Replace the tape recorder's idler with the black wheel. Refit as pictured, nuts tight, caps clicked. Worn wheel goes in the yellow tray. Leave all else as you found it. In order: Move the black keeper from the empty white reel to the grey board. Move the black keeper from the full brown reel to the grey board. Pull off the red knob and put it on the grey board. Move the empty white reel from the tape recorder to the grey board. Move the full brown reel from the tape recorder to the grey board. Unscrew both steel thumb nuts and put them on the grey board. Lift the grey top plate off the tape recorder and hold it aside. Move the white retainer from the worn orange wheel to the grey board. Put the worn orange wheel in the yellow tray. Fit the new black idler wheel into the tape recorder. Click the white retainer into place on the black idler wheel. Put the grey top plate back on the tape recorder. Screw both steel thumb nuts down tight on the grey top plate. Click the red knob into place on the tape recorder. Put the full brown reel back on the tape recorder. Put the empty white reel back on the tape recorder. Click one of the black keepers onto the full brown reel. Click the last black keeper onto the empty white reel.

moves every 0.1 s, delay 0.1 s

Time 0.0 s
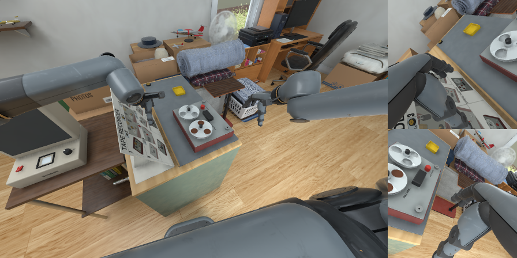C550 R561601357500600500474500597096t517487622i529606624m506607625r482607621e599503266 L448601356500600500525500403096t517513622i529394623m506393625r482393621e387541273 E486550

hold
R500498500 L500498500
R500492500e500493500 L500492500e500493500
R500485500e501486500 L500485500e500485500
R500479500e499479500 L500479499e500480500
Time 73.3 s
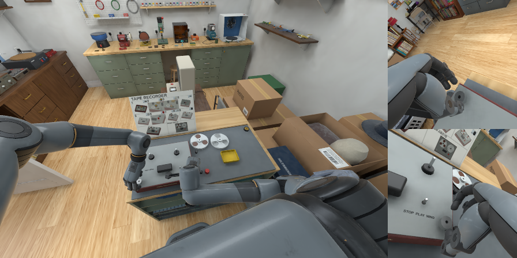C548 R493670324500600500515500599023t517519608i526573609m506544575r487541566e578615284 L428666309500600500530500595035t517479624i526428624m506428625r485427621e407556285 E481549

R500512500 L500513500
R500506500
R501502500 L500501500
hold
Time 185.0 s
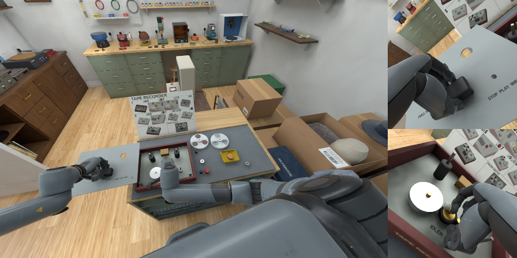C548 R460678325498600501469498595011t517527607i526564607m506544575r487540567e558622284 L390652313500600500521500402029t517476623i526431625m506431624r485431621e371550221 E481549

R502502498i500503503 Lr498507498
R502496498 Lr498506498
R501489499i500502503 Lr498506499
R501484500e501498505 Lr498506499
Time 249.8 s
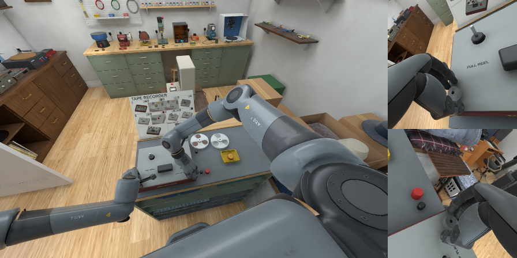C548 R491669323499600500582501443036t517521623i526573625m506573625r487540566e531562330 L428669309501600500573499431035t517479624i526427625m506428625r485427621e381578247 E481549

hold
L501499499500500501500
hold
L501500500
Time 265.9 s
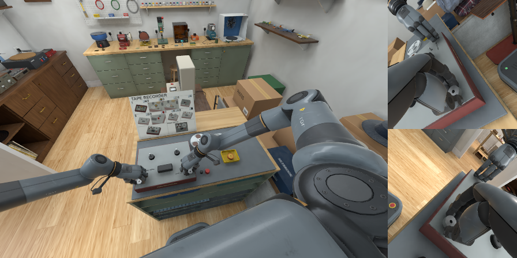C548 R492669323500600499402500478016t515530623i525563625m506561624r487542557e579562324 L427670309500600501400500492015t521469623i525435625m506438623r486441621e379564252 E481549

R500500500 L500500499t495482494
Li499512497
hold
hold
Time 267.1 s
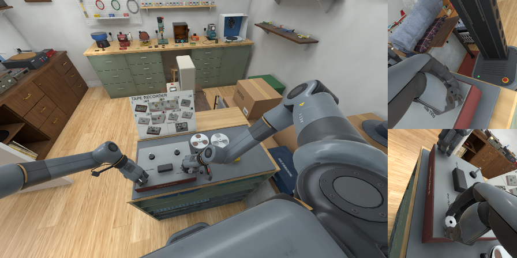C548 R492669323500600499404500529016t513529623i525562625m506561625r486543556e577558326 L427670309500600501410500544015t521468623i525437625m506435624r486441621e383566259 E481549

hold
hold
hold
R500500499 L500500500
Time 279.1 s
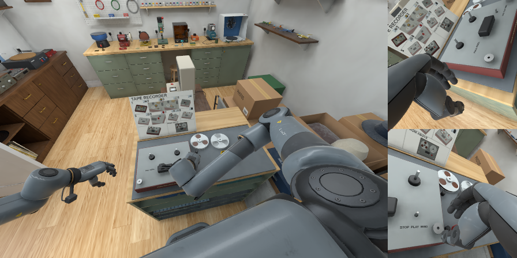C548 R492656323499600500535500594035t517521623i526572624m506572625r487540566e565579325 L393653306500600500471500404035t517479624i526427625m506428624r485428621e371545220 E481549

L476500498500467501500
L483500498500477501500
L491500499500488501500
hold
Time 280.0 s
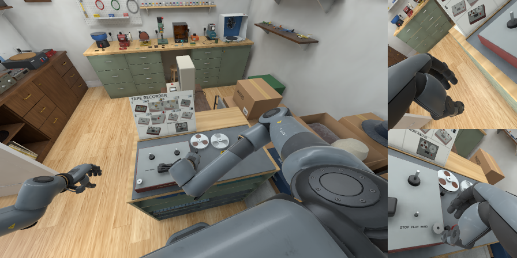C548 R492656323499600500534500594038t516519624i526575625m506571624r487540566e565579325 L383653305500600500516500401035t517479624i526427625m506428624r485428621e372542220 E481549

Rt500472499i502528499m500474463
Rt500474497i502523497m500483462 L500500500
Rm500494476
Rm500498486
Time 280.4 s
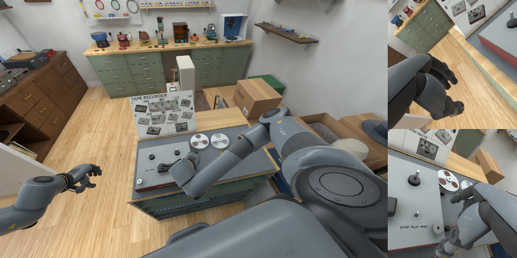C548 R492656323499600500534500594068t516490623i529604624m506545582r487540566e565579325 L383653305499600500516500401035t517479624i526427625m506428624r485428621e372542220 E481549

Rm500499493
hold
R502501500500498500500t500504501i499490501
R506504501500496500500t500510502i498484501
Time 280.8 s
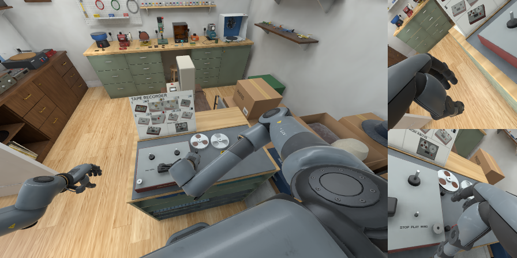C548 R492656323499600500533500594069t516488622i529603624m506544575r487540566e565579325 L383653305499600500516500401035t517479624i526427625m506428624r485428621e372542220 E481549

R510507503500494500500t501510501i499485498
R515510504500491500500t500512500i499487491
R518512505500488500500t500511495i499487485
R519514505500487500500t500512488i499489487e520488496
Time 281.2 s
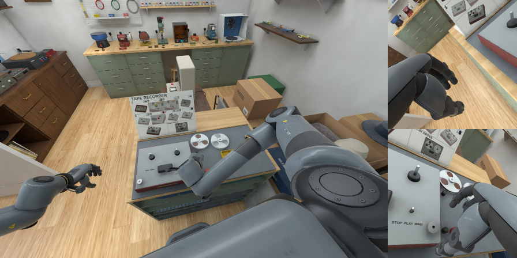C548 R498660325500600500520500598044t517503623i527581616m506544575r487540566e572576324 L383653305500600500516500401035t517479624i526427625m506428624r485428621e372542220 E481549

R520514506500487500500t500512485i499492493e520486496
R520514506500487500500t501510488i500497498
R520515506499487500500t500504498
R520515506499487501500t500503501i499494498m500500498r500500499
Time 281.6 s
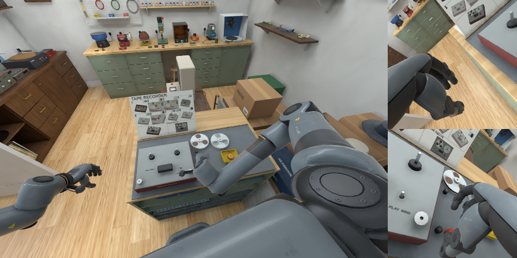C548 R507666327500600500500500600027t517516609i526574609m506544575r487540566e581571322 L383653305500600500516500401035t517479624i526427625m506428624r485428621e372541220 E481549

R520516506500487501500t500502499i500499500m500500499r500500501
R520516506500487500500t500502497
R519516505500487500500m500500501r500500501e511492494
R517517505500488501500t500501499i500501500
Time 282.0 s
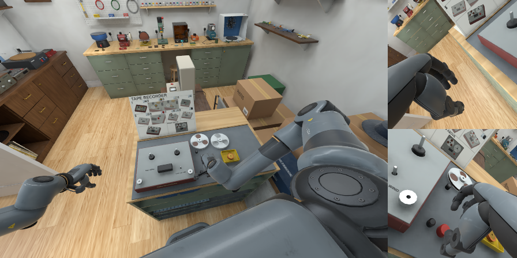C548 R515674330500600500480500598024t517518608i526573609m506544574r487540567e587567318 L383653305499600500516500401035t517479624i526427625m506428624r485428621e372542220 E481549

R514516505500491501500t500502500
R510514503500494500500
R506509501500496500500t500501500
R502504500
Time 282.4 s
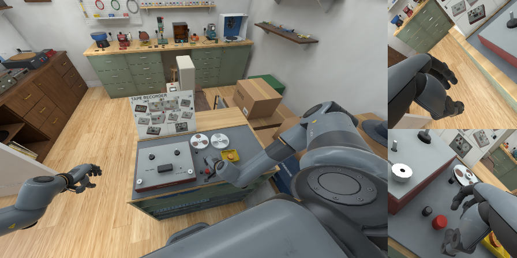C548 R520680331500600500469500595023t518520608i526573609m506544575r487540567e590568316 L383653305499600500516500401035t517479624i526427625m506428624r485428621e372542220 E481549

hold
hold
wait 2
R496505499
R493511499
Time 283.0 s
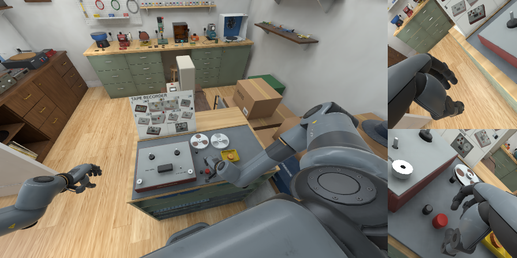C548 R520680331499600500469500595023t518520608i526573609m506544575r487540567e589569317 L383653305499600500516500401035t517479624i526427625m506428624r485428621e372542220 E481549

R494513499
R497513500
R499512500e493508502
R500510499
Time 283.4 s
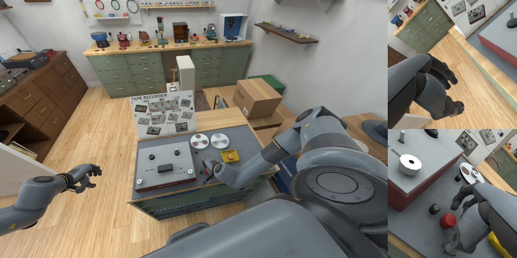C548 R518686331500600500469500595023t518520608i526573609m506544575r487540567e586573317 L383653305499600500516500401035t517479624i526427625m506428624r485428621e372542220 E481549

R500505500
hold
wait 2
Rt500504500i500495500
hold
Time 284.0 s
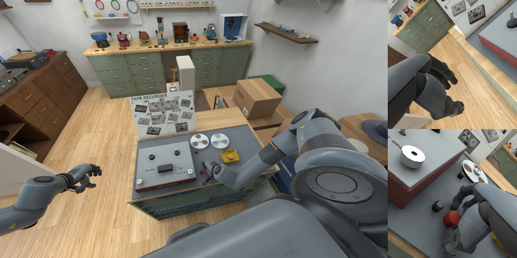C548 R517688331499600500469500595023t518520608i526573609m506544575r487540567e585574318 L383653305499600500516500401035t517479624i526427625m506428624r485428621e372542220 E481549

Rt500504500i500495500
Rt500503500i500495500
Ri500495500 L500500500
Rt500502500i500495500
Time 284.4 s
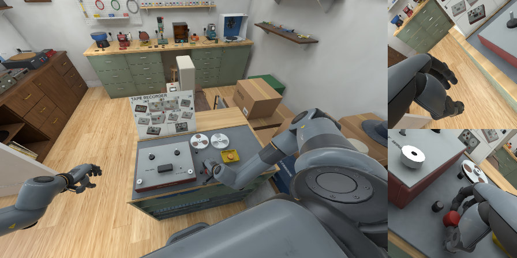C548 R517688331499600500469500595015t518524608i526566609m506544575r487540567e585574318 L383653305499600500516500401035t517479624i526427625m506428624r485428621e372542220 E481549

Rt499500500i500499500
Rt500506497i499493496m500500499r500500498
Rt502515494i499486492m500500497r500500497
Rt503521491i498481488
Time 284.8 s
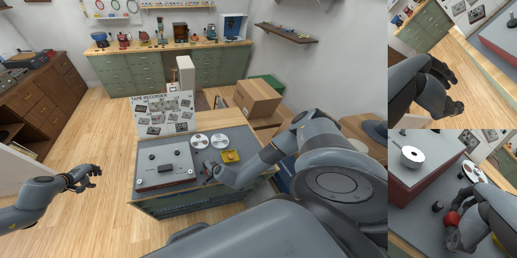C548 R517688331499600500469500595012t517526607i525563608m506544574r487540566e585574318 L383653305499600500516500401035t517479624i526427625m506428624r485428621e372542220 E481549

Ri499482489m500500497r500500497
Rt503522491i498480488m500500497r500500497
Rm500500497r500500497
Ri498479488m500500497r500500497
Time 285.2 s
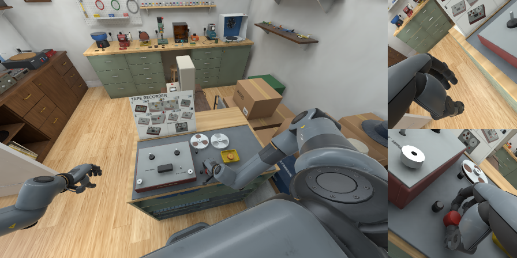C548 R517688331499600500469500595010t517527607i525564609m506544570r487540562e585574318 L383653305499600500516500401035t517479624i526427625m506428624r485428621e372542220 E481549

R500494500m500500497r500500497
R499487500
R497478500m500500497r500501498
R493471499e504483502
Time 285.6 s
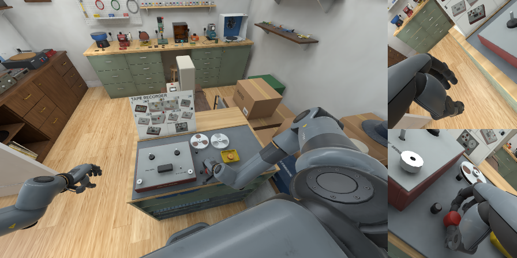C548 R517684331499600500469500595010t516527607i525563609m506544567r487540559e587571317 L383653305499600500516500401035t517479624i526427625m506428624r485428621e372542220 E481549

R484466500t505521490m500500497r500501498e498482506
R475465500e494485508
R467469500e487491511
R460474499i498479486m500501499r500502499e476497515
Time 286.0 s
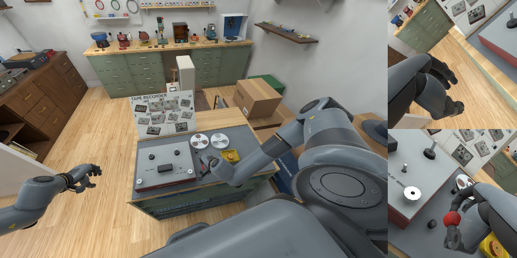C548 R509669331499600500469500595010t517527607i525563609m506544564r487541557e584564321 L383653305499600500516500401035t517479624i526427625m506428624r485428621e372541220 E481549

R457481499
R455487499
R456497499e463511514
R461505499
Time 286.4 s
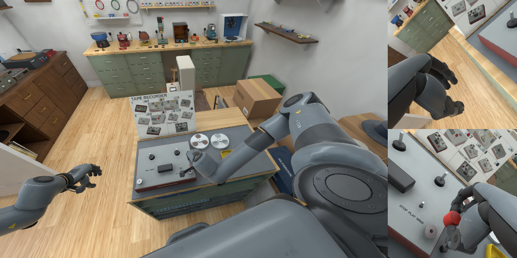C548 R490662330499600499469500595011t517527608i525563609m506545563r486543556e570567327 L383653305499600500516500401035t517479624i526427625m506428624r485428621e372542220 E481549

R473511500
R486515500
R495510500
hold
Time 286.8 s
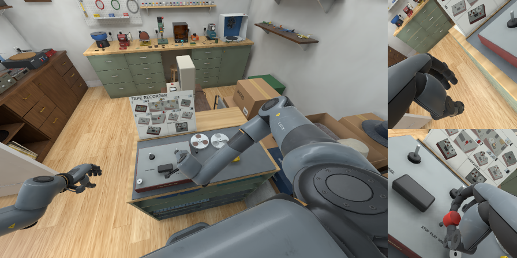C548 R479667330500600499469500595011t517527608i525563609m506545563r486543556e562573328 L383653305500600500516500401035t517479624i526427625m506428624r485428621e372542220 E481549

hold
hold
R500504500
R500508500
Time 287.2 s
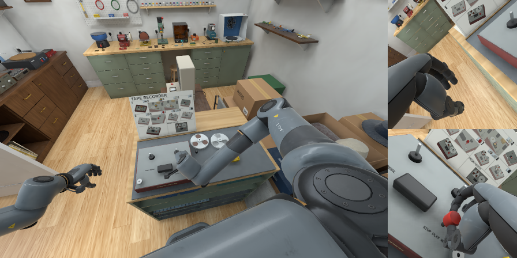C548 R479667330499600500469500595011t517527608i525563609m506545563r486543556e562573328 L383653305499600500516500401035t517479624i526427625m506428624r485428621e372542220 E481549

R500509500
R500508500
R501508499e496503500
R500507499
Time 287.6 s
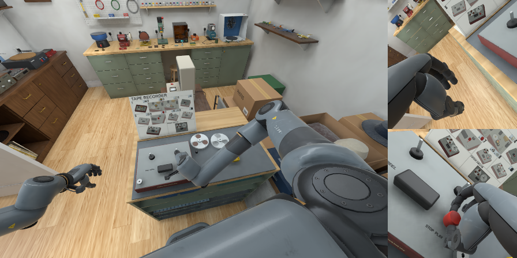C548 R479671330499600500469500595011t517527607i525564609m506545563r486543556e561575328 L383653305499600500516500401035t517479624i526427625m506428624r485428621e372542220 E481549

hold
hold
hold
hold
R501502499
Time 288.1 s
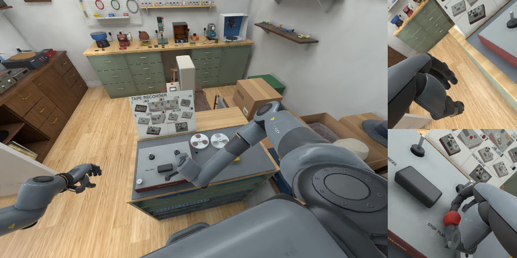C548 R479672330499600500469500595011t517527607i525564609m506545563r486543556e561576327 L383653305499600500516500401035t517479624i526427625m506428624r485428621e372541220 E481549

R501504499t504522489i498478485
R500505499
R500507499
R501508499
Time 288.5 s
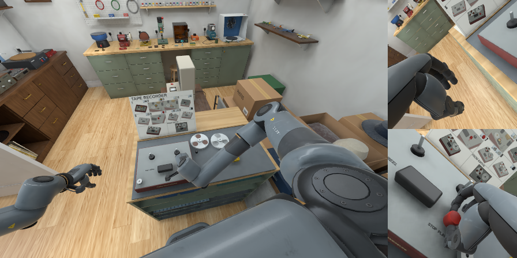C548 R479673330499600500469499595011t517527607i525564609m506545563r486543556e560576328 L383653305499600500516500401035t517479624i526427625m506428624r485428621e372542221 E481549

R501508499
R501508499
hold
R501505499
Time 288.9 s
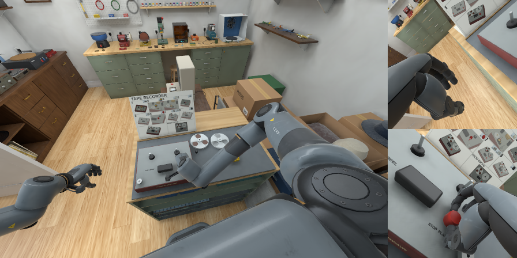C548 R479673331499600500469499595011t517527607i526564608m506545563r486543556e560577328 L383653305499600500516500401035t517479624i526427625m506428624r485428621e371542221 E481549

R501503499
R500501499
R501499499
R501498499
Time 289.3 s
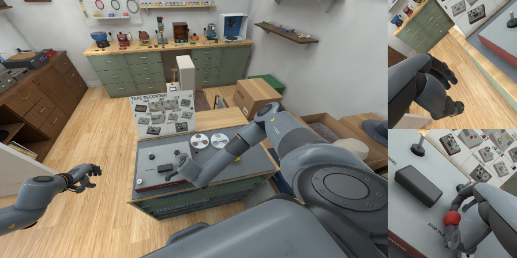C548 R479673330499600500469500595011t517527608i525564609m506545563r486543556e561576327 L383653305500600500516500401035t517479624i526427625m506428624r485428621e372541220 E481549

hold
hold
R501498499500501500500t501512495i499488494 L501499500
Rt500499500i500499500
Ri500501500
